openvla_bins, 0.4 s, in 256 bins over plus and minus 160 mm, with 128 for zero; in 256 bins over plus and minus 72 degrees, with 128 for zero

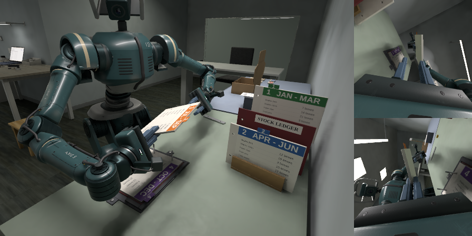R -62 39 566, 42 -42 80, 35 89 29, 5. L 67 -39 777, -39 35 -85, -55 -83 -9, 31. Base. Camera 410, 1 -92 -39

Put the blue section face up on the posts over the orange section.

99 161 105 143 123 155 0 167 176 102 140 115 92 73 128 128 128
